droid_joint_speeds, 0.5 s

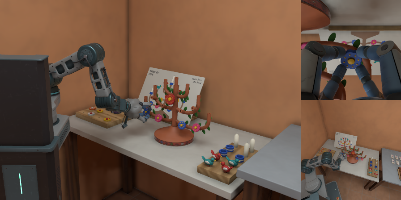R joints -3 111 55 117 -62 -17 -118, 374 -459 123, 70 -60 -40, 67 35 65, 34, tips 0 -27 157, 28 0 157, 0 27 157, -26 0 157. Torso joints 574. Base. Camera -1284 -445 712, 95 -2 -30, -2 -100 2

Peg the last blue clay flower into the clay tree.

[0.00, -0.03, 0.01, -0.02, 0.01, -0.01, 0.02, 0.76, 0.000, -0.030, 0.010, 0.041, 0.000, 0.017, 0.000, 0.044, 0.017, -0.042, 0.000, 0.016, 0.000, 0.000, 0.000, 0.000]
